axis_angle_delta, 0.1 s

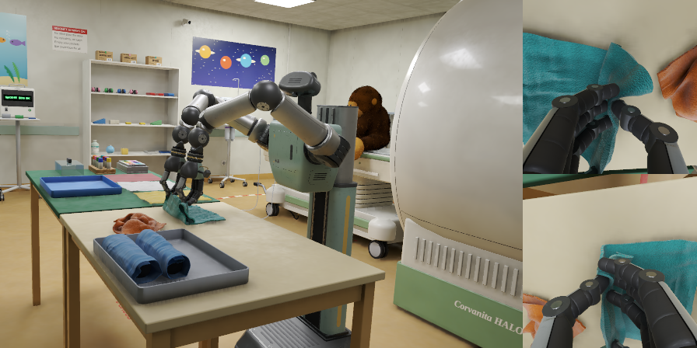R 565 -128 877, 17 2 -99, -98 -9 -17, 2, tips 0 -10 145, 23 -4 144, 0 10 148, -23 1 145. L 549 26 877, 17 2 -99, 96 23 16, 2, tips 0 11 145, 23 1 144, 0 -9 148, -23 -2 146. Base. Camera 1068 1606 1233, -45 -88 -15, -89 45 5

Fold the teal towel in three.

right position: -1.8 -0.2 0.2; rotation: -0.05 -0.99 -0.14 2.0; gripper: 0.0; thumb: 0.0 1.3 -0.6; index: 0.0 -0.2 -0.1; middle: 0.0 -1.0 -0.4; ring: 0.0 -0.3 -0.1
left position: -1.8 -0.2 0.1; rotation: -0.15 -0.65 0.75 2.6; gripper: 0.0; thumb: 0.0 -1.4 -0.6; index: 0.0 0.0 0.0; middle: 0.0 1.0 -0.4; ring: 0.0 0.5 -0.2
base: 0.0 0.0 0.0
